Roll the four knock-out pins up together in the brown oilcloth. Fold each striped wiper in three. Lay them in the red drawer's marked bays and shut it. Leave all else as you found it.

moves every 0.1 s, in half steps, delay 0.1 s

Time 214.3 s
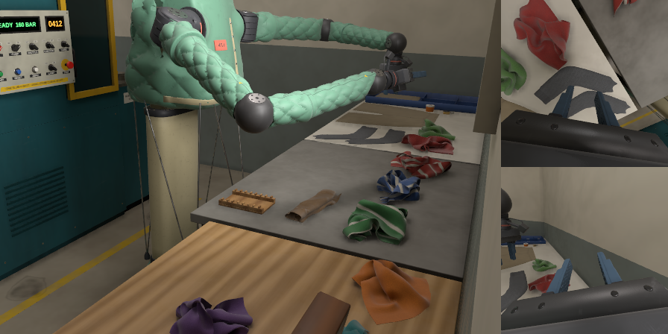C519 R657560689589499545541463417048e502574595 L656590776501600501403501475040e592526885

R525584467458528532500e532496524
R512586471456520534500e532494524
R500590473458514540500e532492522
R492588473461510543500e530490522
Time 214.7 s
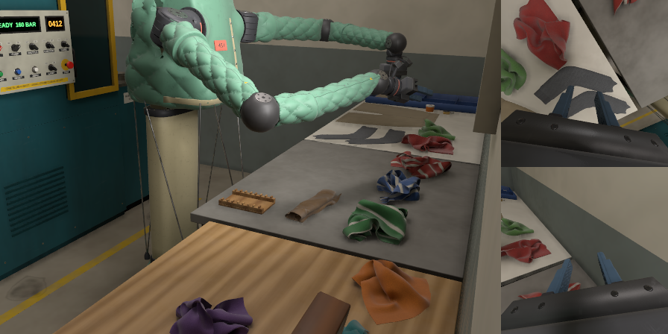C519 R662580682591534522538446425048e507573599 L656590776501600500403501475040e592526885

R482584474466506546500e532488522
R475576472471504549500e529488520
R467568468477504549500e528484516
R463558468484504549500e528482516
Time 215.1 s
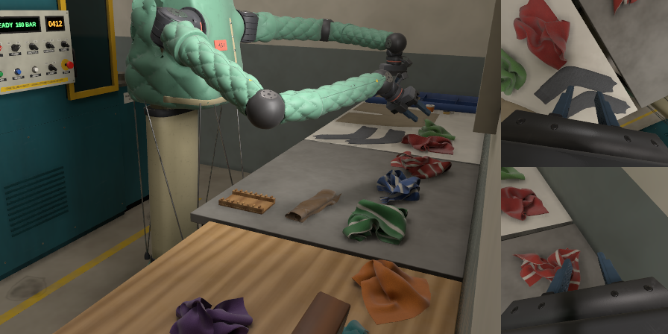C519 R658597676575565509554447435048e511571601 L656590776501600500403501475040e592526885

R462550464488506548500e528480516
R458540465491508547500e528482516
R456530467495508545500
R457522469498508542500
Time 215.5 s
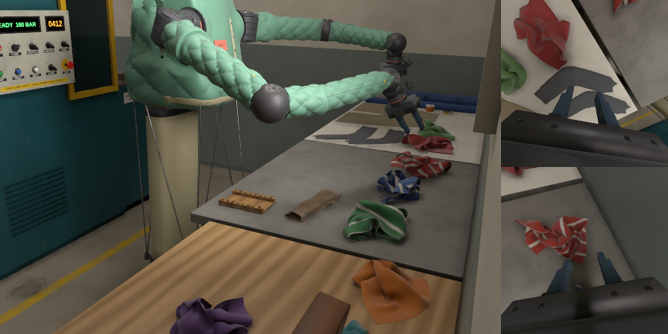C519 R650607669550587501567463435048e514567602 L656590776501600501403501475040e592527885

R458514471500508540500
R458508471499508538500
R461500474500508534500
R463498480501506531500
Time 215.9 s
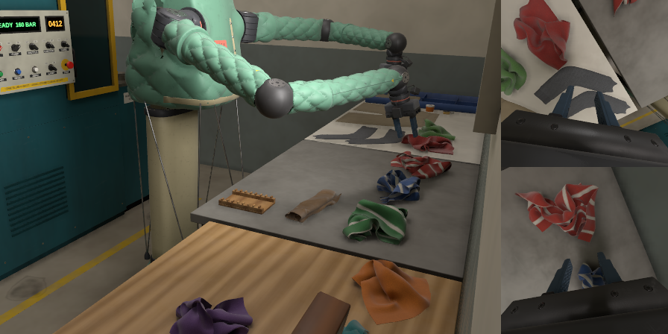C519 R643609664528596499570479432048e516564602 L656590776501600500403501475040e592527885

R464496484500504527500e521484514
R469494487501504523500e519484513
R473490487500504521500
R478492488501502518500
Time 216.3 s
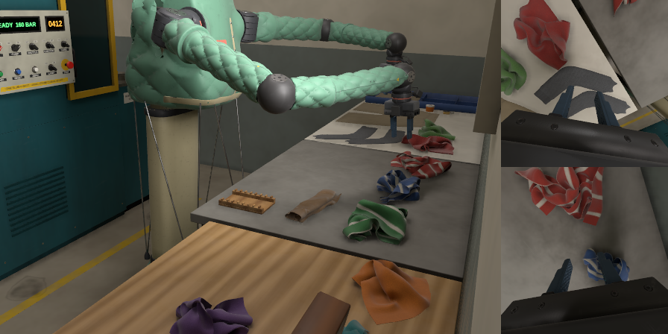C519 R636609661510599499571492430048e518560603 L656590776501600500403501475040e592526885

R481492493502502514500
R486492494501502510500
R489494497
R493496498
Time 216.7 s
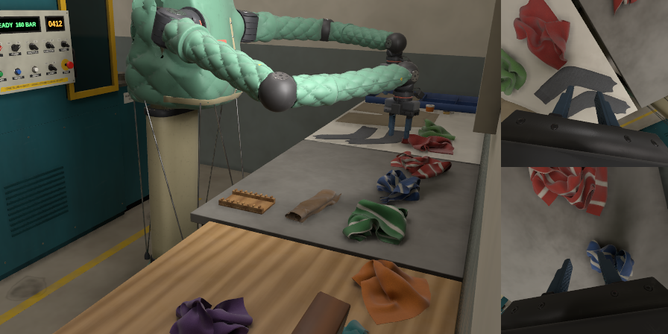C519 R633608659501600500570500429048e519559603 L656590776501600501403501475040e592526885

hold
hold
hold
L496506480500492500500
L493516458500484500500
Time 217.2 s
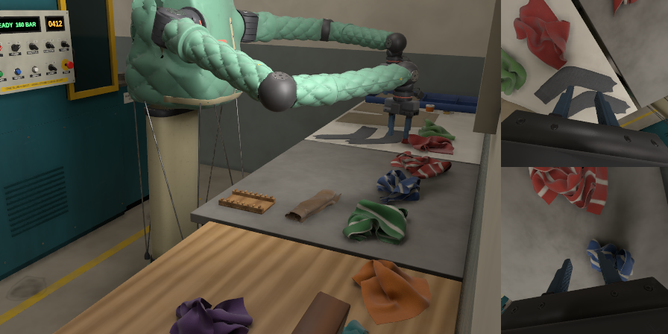C519 R633608659500600500570500429048e519559603 L656590776501600500403501475040e592526885

L490528432500476500500
L487534418500470500500
L487536412500466500500
L487536412500466500500
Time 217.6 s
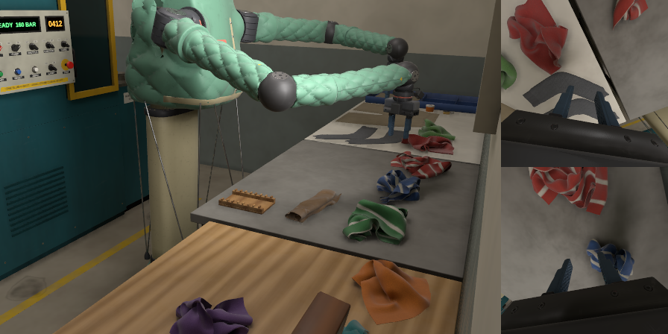C519 R633608659500600500570500429048e519559603 L655597761500600501409501458040e601531874

L487536410499466498500e547526416
L485538410499466498500e545524415
L485538410500466500500e542526414
L487538410498466501500e539532410
